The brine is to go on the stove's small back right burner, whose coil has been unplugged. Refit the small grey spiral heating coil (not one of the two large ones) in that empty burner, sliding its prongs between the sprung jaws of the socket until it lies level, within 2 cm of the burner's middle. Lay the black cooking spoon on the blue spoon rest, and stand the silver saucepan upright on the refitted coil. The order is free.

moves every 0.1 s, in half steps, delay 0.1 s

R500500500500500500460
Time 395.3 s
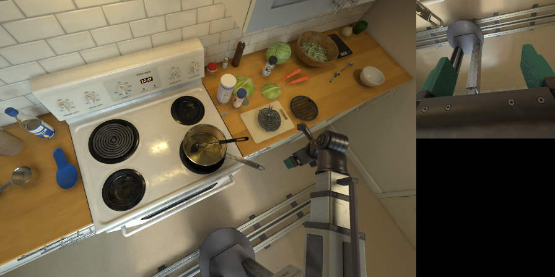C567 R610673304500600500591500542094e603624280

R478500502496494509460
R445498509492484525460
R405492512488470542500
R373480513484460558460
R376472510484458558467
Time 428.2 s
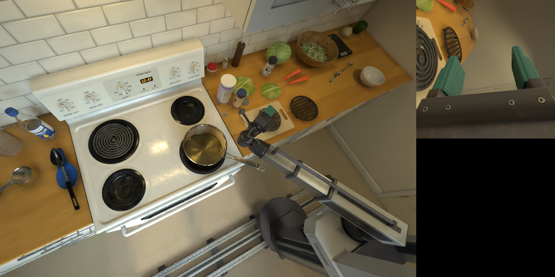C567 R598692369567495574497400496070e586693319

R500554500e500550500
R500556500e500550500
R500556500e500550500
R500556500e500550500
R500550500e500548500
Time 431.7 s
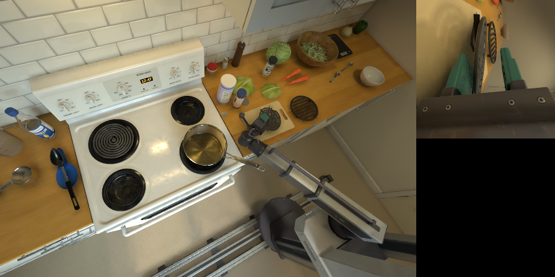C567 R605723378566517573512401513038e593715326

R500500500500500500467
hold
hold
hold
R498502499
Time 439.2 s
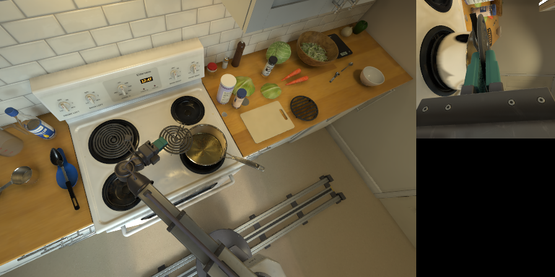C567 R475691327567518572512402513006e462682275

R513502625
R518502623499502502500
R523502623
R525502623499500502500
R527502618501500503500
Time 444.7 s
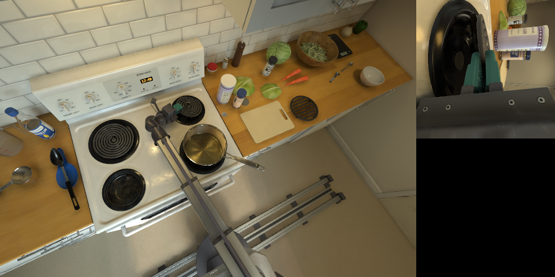C567 R488726392567524570518403516006e469715336

R502498501500498500540
R502498501500498500540
R502496501500500500540
R502496501501500498540
R502496501501500498540
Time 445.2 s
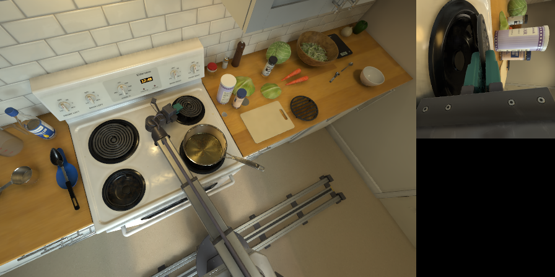C567 R488726392567524570518403516006e469714336

R502498501503500499540
R500498500502500501534
R500500500
hold
hold
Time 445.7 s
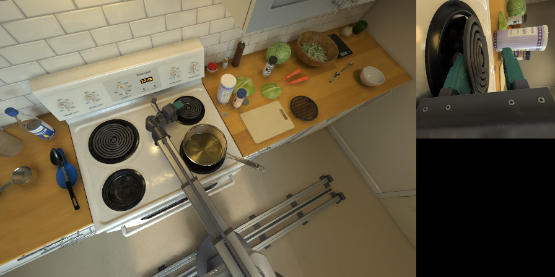C567 R489726392567523570518403515051e469714336

hold
hold
R495500496
R489500489
R480500479
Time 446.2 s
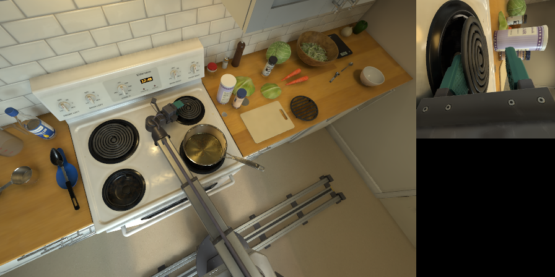C567 R488726391567523570518403515054e469714336

R474500473
R473500470
R477500476
R485500477
R494500472
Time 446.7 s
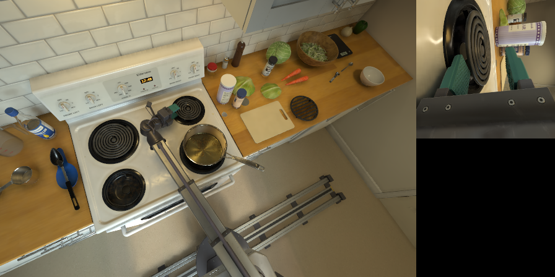C567 R483726385567523570518403515054e465714331

R501500475
R505500493
R506500511
R507500520
R506500517
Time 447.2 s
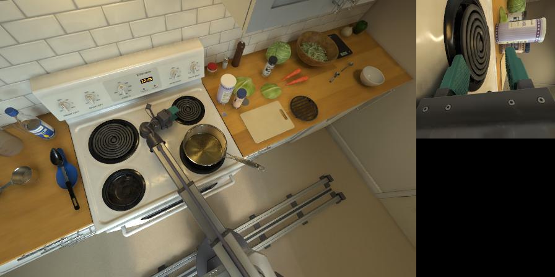C567 R483726383567523570518403515054e465714328

R503500514
R503500510
hold
R503500503
R500500496
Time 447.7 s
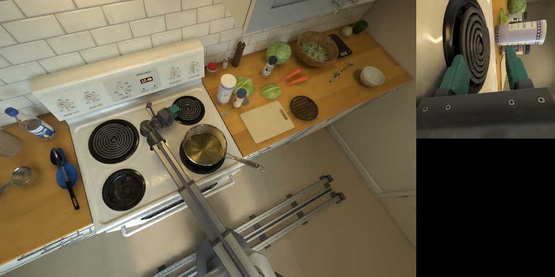C567 R483726385567524570518403515053e465714330

R500500494
hold
R499498497
hold
hold
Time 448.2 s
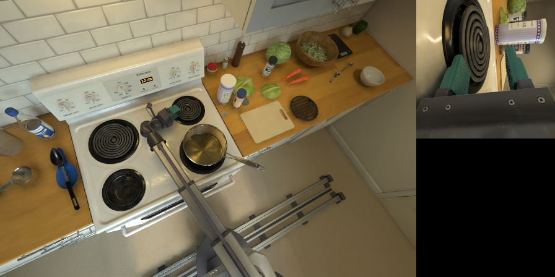C567 R483726384567523570518403515054e465714329

hold
R500496500
R500486500e500486500
R500474500e500474500
R500464500e500464500
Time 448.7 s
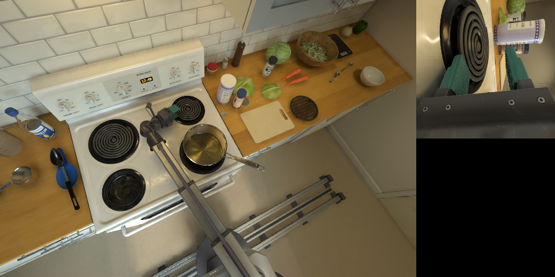C567 R483724384567523570518403515054e465714329

R500456500e500458500
R500446500e500452500
R500438500e499450497
R500438500e499450497
R500442500497500501500e500450500
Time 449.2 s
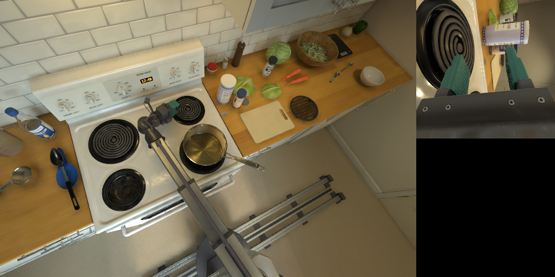C567 R483712384568522570517402514054e465703329

R500446500e500450500
R500444500e500452500
R500444500e500450500
R500442500e500450500
R500444500e500450500
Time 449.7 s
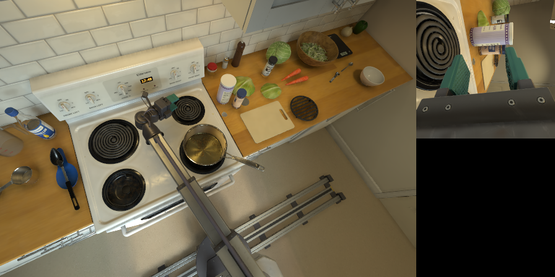C567 R483700384568521570516402514054e465691329

R500444500e500450500
R500446500e500450500
R500442500e500450500
R500444500e500450500
R500442500e500450500
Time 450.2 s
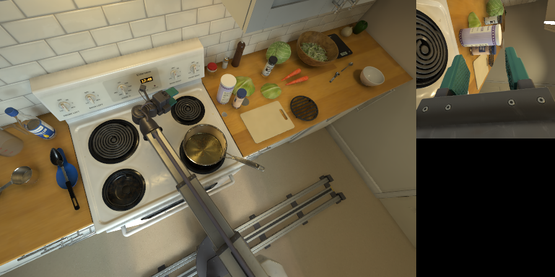C567 R483687384568521570516402514054e465678329

R500444500e500450500
R500444500e500450500
R500444500e500450500
R500444500e500452500
R500444500e500450500
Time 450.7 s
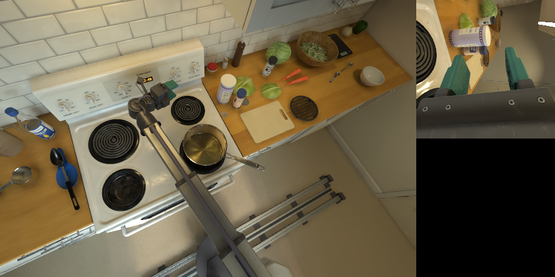C567 R483675384568521570516402514054e465666329

R500450500e500450500
R500458500e502450501
R500468500e502462501
R500482500e502478501
R500494500
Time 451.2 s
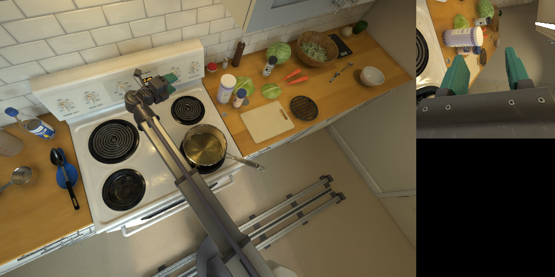C567 R483665384567523570518403515054e465654329

hold
hold
hold
R524516488500506515487
R551532475503512531500
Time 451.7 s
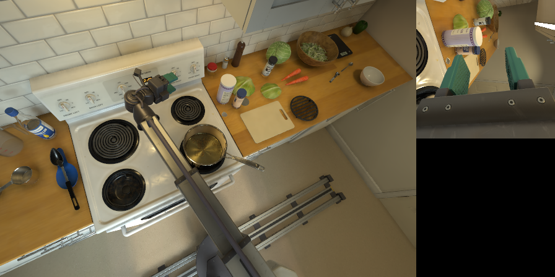C567 R483664384567523570517403515054e465653329

R582550455504522549500
R593562442505530560500
R598568431504536566500
R592570424504540566500
R587568416504544566500
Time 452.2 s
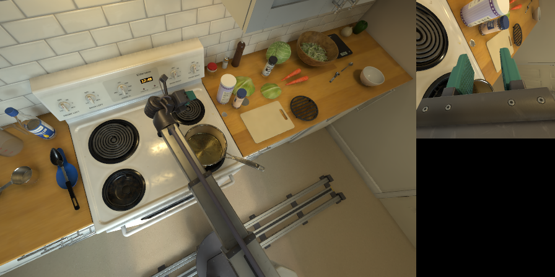C567 R504678371565551557560420502041e483653323

R581566409504550566500
R575562402502554565500
R569558396500558566500
R557554391499560564500
R550548389497562563500
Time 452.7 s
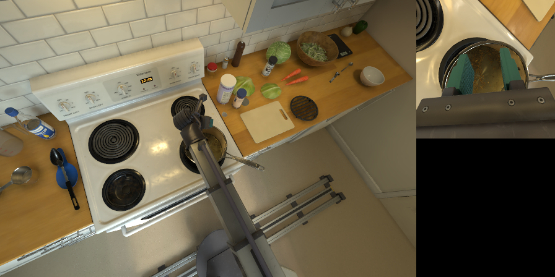C567 R522693348547581534587464466041e507653310

R540540387494564560500
R532532386492566559500
R524524383489568556500
R519518385486566552500
R510510407486554542500
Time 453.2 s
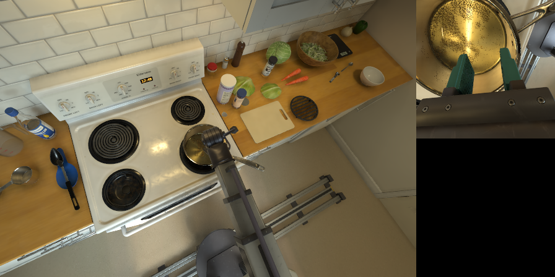C567 R531701320514598511564499423041e530653293

R505506438488538530500
R501502470492518514500
R500502489496506505500
R500500500
hold
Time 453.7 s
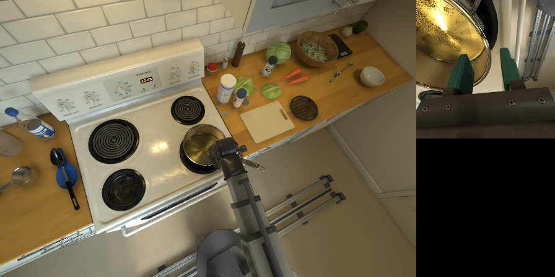C567 R532702309498600503544503410041e540653283

hold
hold
hold
R500508500e500508500
R500524500e500524500
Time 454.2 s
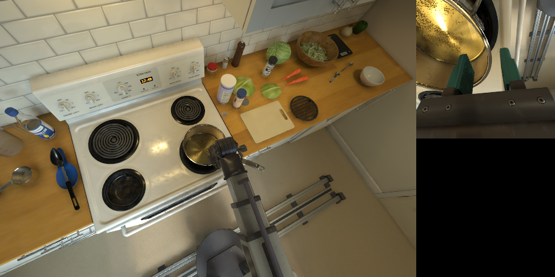C567 R532702309499600503545503411041e540653284

R500544500e500540500
R500558500e500548500
R500564500e500550500
R500562500e500550500
R500562500e500550500
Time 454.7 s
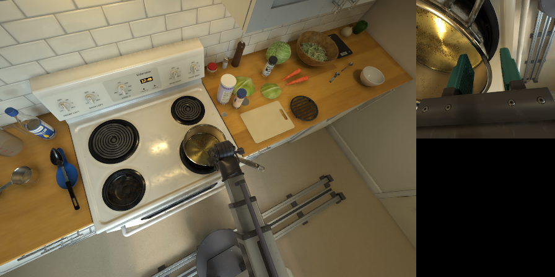C567 R532712309499600503545503411041e540662284

R500556500e500550500
R500542500e500542500
hold
hold
hold
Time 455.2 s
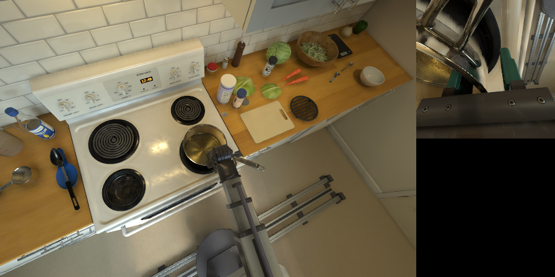C567 R532721309499600503545503411041e540673284

hold
hold
R500500500500500500460
hold
hold
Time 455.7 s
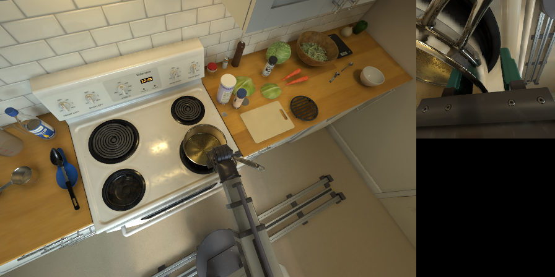C567 R532721309499600503545503411041e540672284

hold
hold
hold
hold
hold
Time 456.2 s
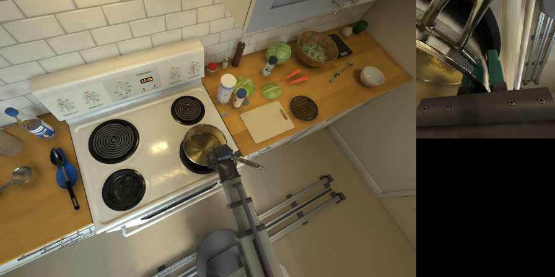C567 R532721309499600503545503411012e540672284

hold
hold
hold
hold
hold
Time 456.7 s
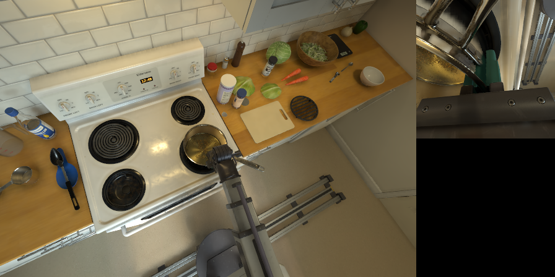C567 R532721309499600503545503411007e540672284

hold
hold
hold
hold
hold
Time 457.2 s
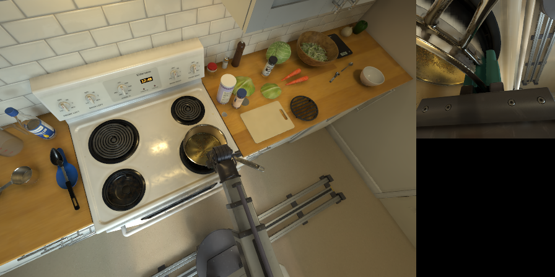C567 R532721309499600503545503411007e540672284

hold
R500498500
R500488500e500488500
R500474500e500474500
R501462498e501464498
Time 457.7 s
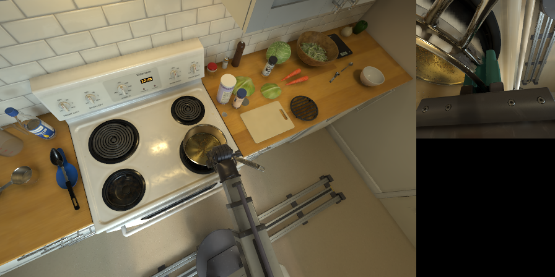C567 R532720309499600501545502411007e540672284

R499466502e503468493
R500472500
Re504496489
R500494500e504504489
Re504510491
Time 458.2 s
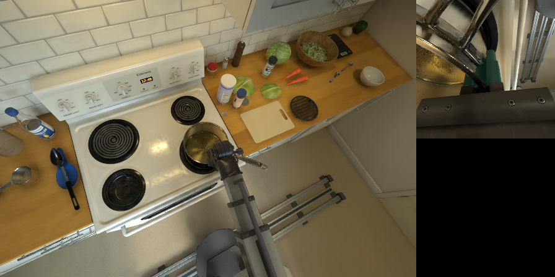C567 R532714309500600500545500411007e540665285

R500500500509500504500e504510489
R500500500511500504500e504508489
R500500500511500504500
hold
hold
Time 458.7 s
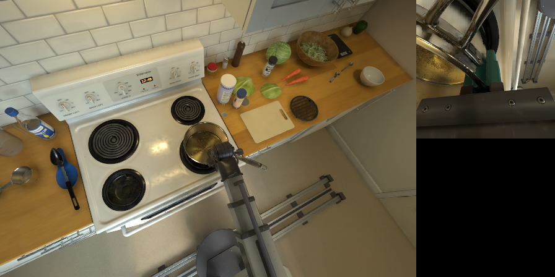C567 R532714309499600502545502411007e540665284

hold
R500498500509500504500
hold
hold
hold
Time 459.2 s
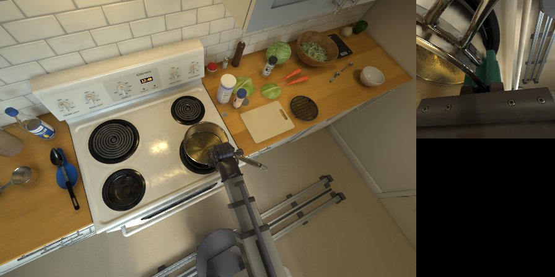C567 R532714309499600503545504411007e540665283

hold
R493498519
R485498539
R476498568
R470498583
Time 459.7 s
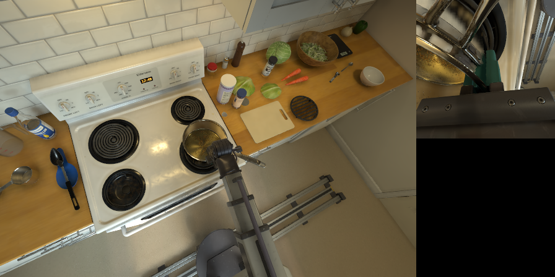C567 R530714314499600503545503411007e539665287

R467498595
R467498596
R467498596
R465498594
R465498594
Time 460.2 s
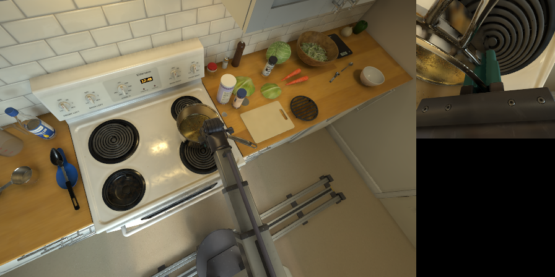C567 R522714337499600503545503411007e531665309

R467498595
R467498596
R467498595
R468498586
R475498576
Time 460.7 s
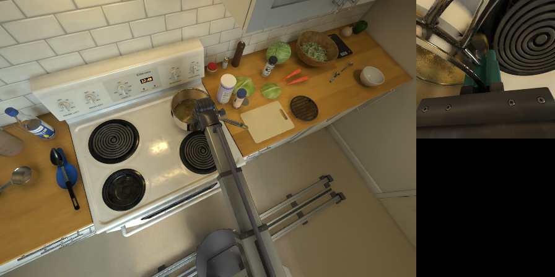C567 R515714358499600503545503411007e523665332

R481498555
R488498536
R493498517
hold
hold
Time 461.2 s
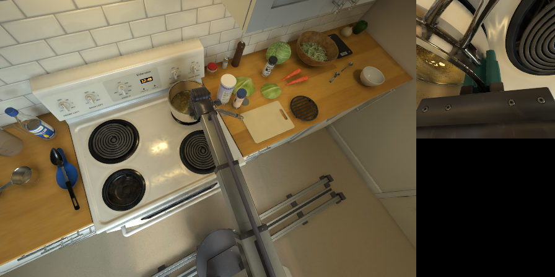C567 R510714370499600503545503411007e519665345

hold
hold
hold
hold
Re500508500
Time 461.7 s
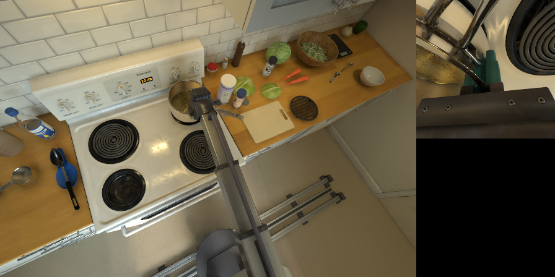C567 R510714370499600503545503411007e519665345

R500504500e502514501
R500518500e500524500
R501532498e499536502
R501538498e500544500
R500528500e502538501
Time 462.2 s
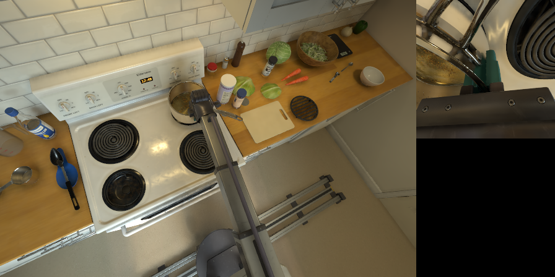C567 R510719370499600503545503411007e519669345

Re499520502
hold
hold
hold
hold
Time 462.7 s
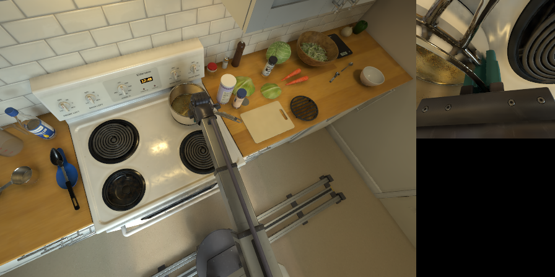C567 R510721370498600504545505411007e519673344

hold
R500492500507500503500
hold
hold
hold
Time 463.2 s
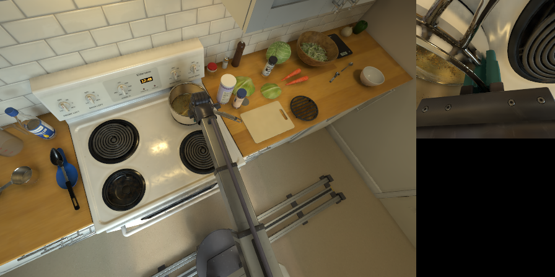C567 R510721370497600505545505411007e519672344

hold
hold
hold
R500504500500500500539
hold
